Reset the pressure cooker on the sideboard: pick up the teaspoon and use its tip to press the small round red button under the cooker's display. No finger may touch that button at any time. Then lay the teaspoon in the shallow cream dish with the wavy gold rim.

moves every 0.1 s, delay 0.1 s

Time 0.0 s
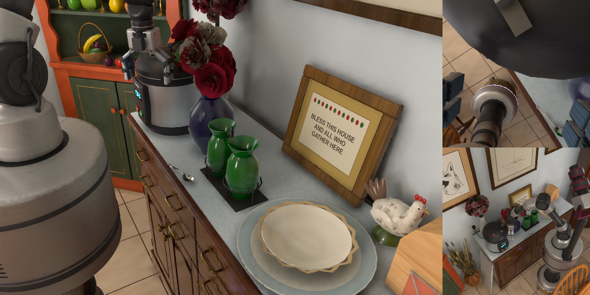C532 R437601517500600500596500471120e411484460

hold
R499501499500501500500
R498502497500504500495
R497503494500507500500
R496505490500511500492
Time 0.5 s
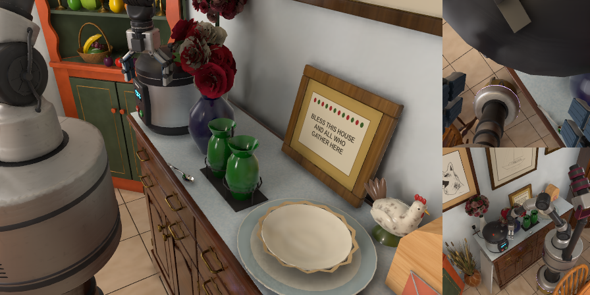C532 R436602516500600500594500466115e411483460

R495507487500514500500
R493508485500517500492
R493508484500518500500
R493509484500518500493
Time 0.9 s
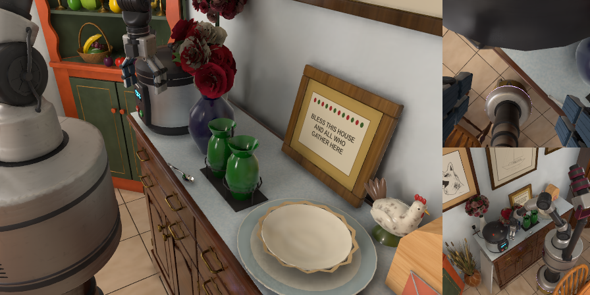C532 R433605510500600500583500445104e410482458

R494509485500518500500
R496510485500519500493
R499510486500519500500
R501511486500518500493
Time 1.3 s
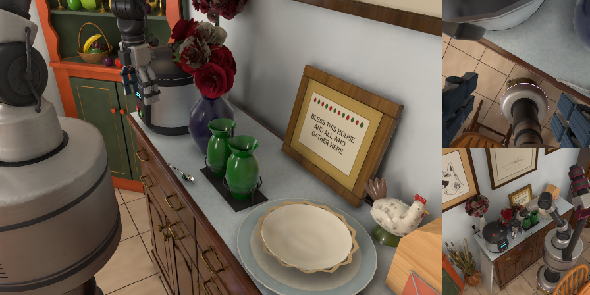C532 R432610504500600500565500424094e410481457

R504511487500518500500
R507512488500518500493
R509512489500518500500
R510512489499518500492
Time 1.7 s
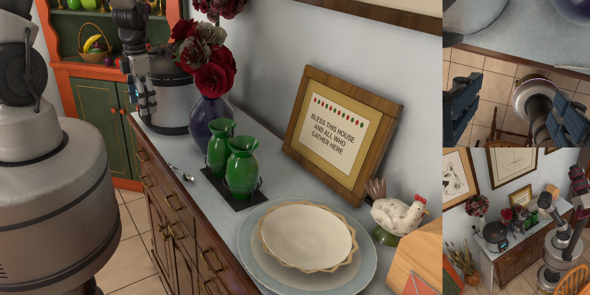C532 R434615498500600500542500409085e413482457

R510513490500518500500
R510513490500518500493
R511513490500518500500
R511512489500518500494
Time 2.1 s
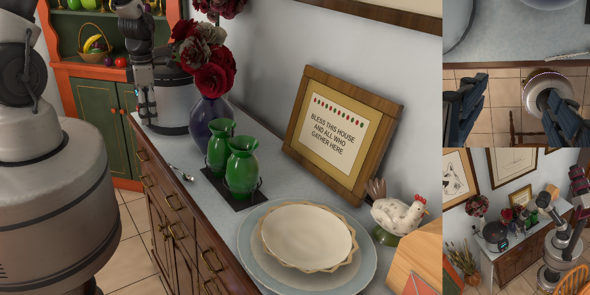C532 R439620494500600500517500401075e417485459

R511512489500518500500
R510512489500518500493
R510513490500518500500
R511513490500518500493
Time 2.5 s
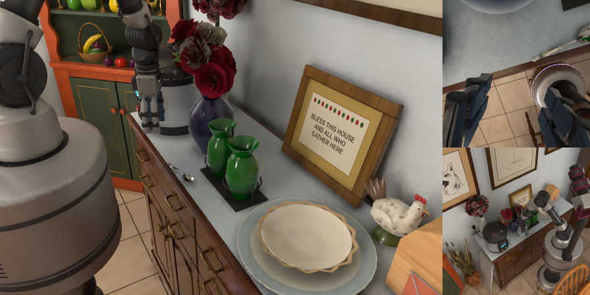C532 R443625490500600500490500401065e422488460

R511513490500518500500
R511513489500518499493
R511512490499518499500
R510512490499519500493
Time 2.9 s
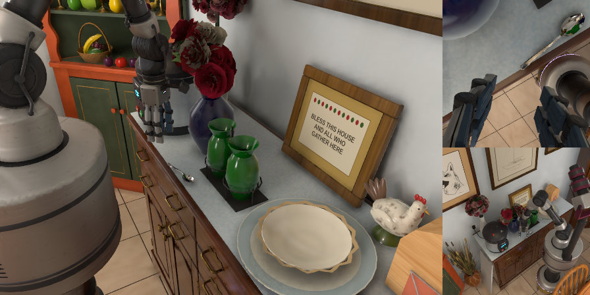C532 R447630486500600500467500406054e426490460

R511512490500519500500
R511513489500518500493
R511513489500518500500
R510513490500518500494
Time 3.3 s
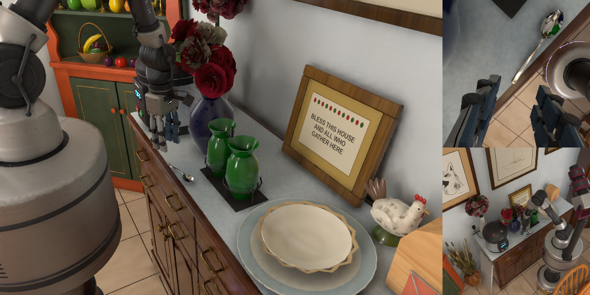C532 R452636481499600500439500420044e434495461

R510512490500517499500
R509510491500515499500
R507508493500512500500
R505506496500508500500
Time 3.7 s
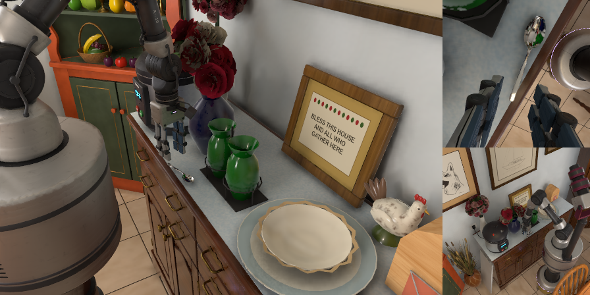C532 R456641477500600500424500435041e438498460

R502503498500505500500
R501501499
R500500499
hold
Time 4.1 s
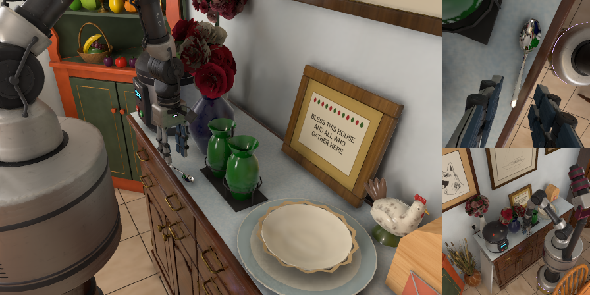C532 R457642476500600500420500439041e439499460

R500500500500499500495
R500503499
R501509497500500500486
R502516496
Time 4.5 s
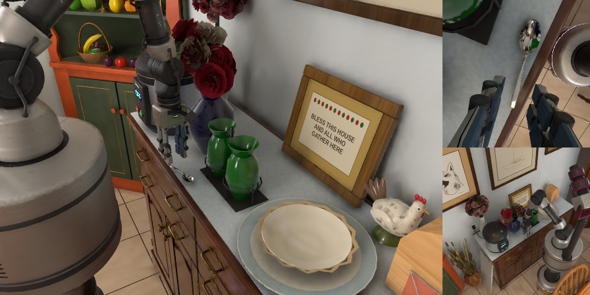C532 R457643476500600500421500439030e440500460

R503522496500500500491
R502522497
R502518498
R501509499
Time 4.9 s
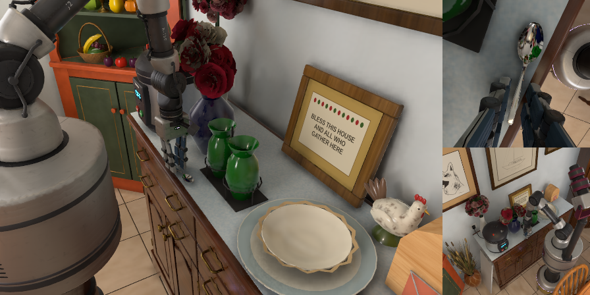C532 R458651475499600500421500439021e444506463

R500503499
hold
R500500500500500500479
hold
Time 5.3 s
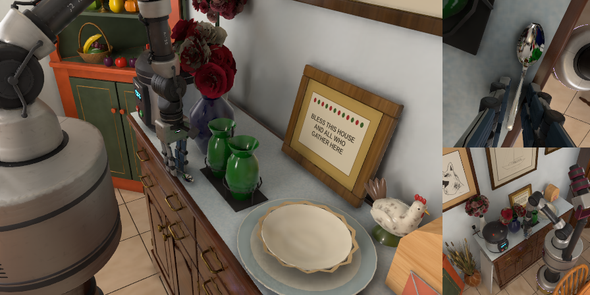C532 R458653474500600500421500439021e446508463

R500500500
hold
hold
hold
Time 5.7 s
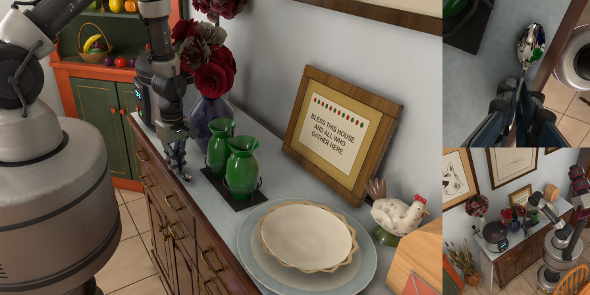C532 R458653474500600500421500439007e446508463

hold
hold
R499494500
R498486500
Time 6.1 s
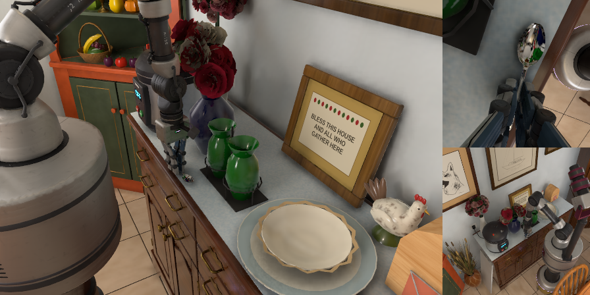C532 R458652474500600500421500439007e445508463

R493476502500497500500
R486472506500493500500
R477478513500488500500
R470488519500484500500
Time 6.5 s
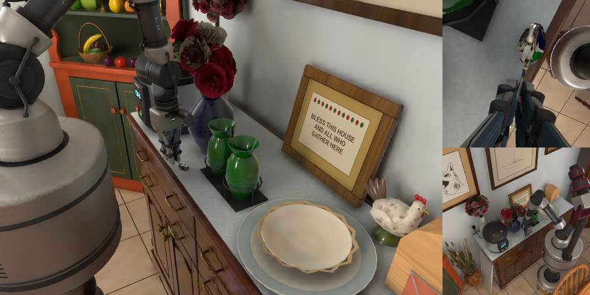C532 R452642477500600500427500432007e437499462

R466494522499482500500
R466495523500482500500
R466495521500482501500
R466495521500482501500
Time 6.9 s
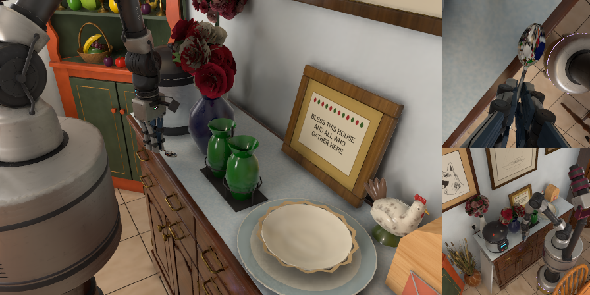C532 R438640486501600500447500415007e426496468

R466496522500482501500
R466496523501482500500
R467496523501482500500
R467496523500481501500
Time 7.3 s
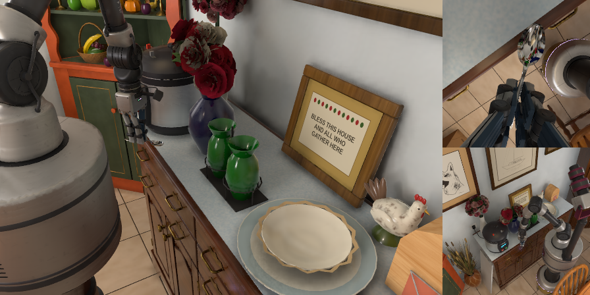C532 R424638495501600500472500404007e414495473

R468496524500481501500
R470497525500482501500
R470498526500482501500
R471499527500482501500
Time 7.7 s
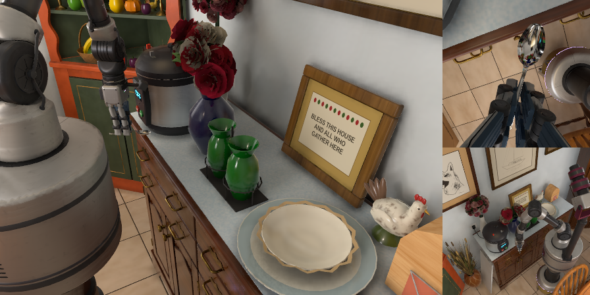C532 R410636506500600499499499400007e404496477

R472499529501482500500
R473499530501482500500
R474500530500481500500
R476501531500482501500
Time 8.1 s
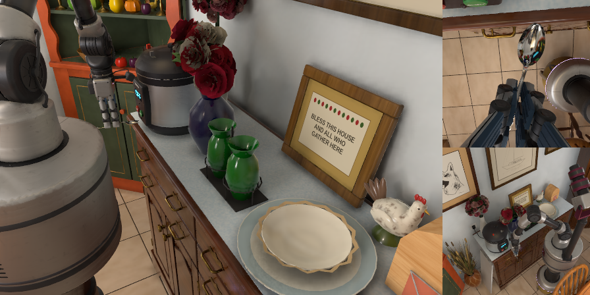C532 R399636518501600500525499403007e395499481

R478501529500484501500
R481501525501486501500
R486501518501489500500
R492501512501493500500
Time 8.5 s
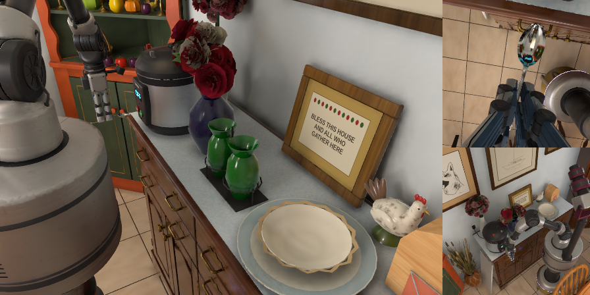C532 R391636528500600500544500410007e391502484

R496500506
hold
R500500500500500500500
hold
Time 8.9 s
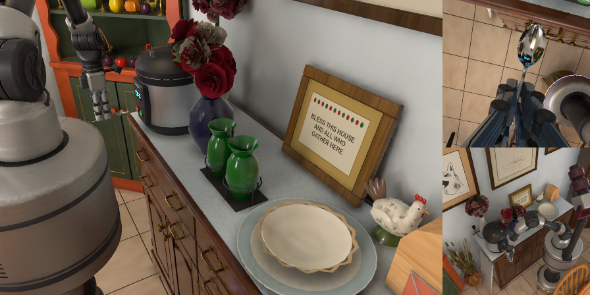C532 R390637530500600500547500412007e390503485

R501500500
R504500502
R508500504
R513500507
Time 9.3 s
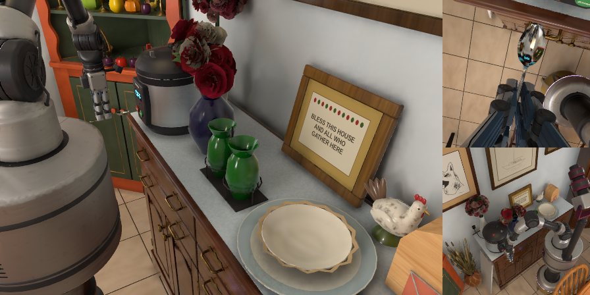C532 R391637531500600500547500412007e390504485

R515500508
R512500507
R509500505
R507500503
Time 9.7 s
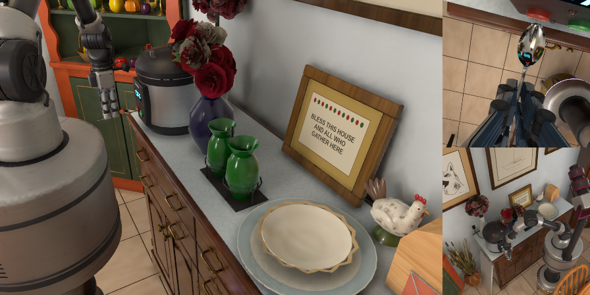C532 R396637534500600500547500412007e394505486

R506500503
hold
hold
R497500499
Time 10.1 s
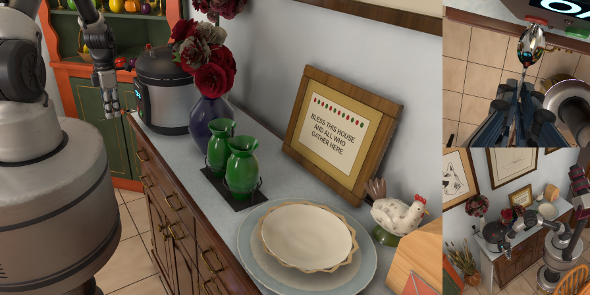C532 R397637534500600500547500412007e395506487

R490499494
R483499484500501499500
R483499474500503500500
R502498467500505500500
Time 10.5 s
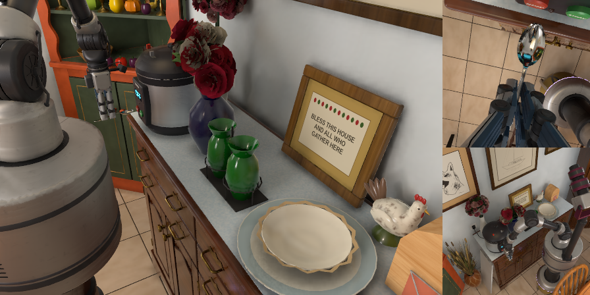C532 R392637528501600500546500411006e391503484

R525497462500507501500
R538497460499509501500
R540498461499510500500
R539497462499509499500
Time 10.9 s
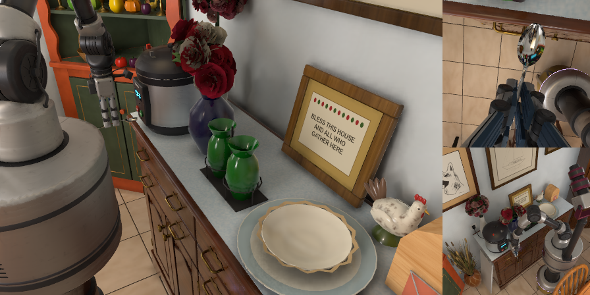C532 R405635512499600500534501406006e400496478

R539497461500509499500
R540497461500509499500
R540497461499509500500
R539498461499509500500
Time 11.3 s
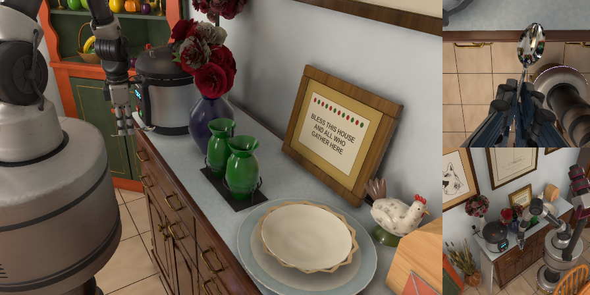C532 R421634496499600501522501402006e412492471

R539498460499509499500
R538498459499509499500
R537498458499509499500
R536498458499509499500
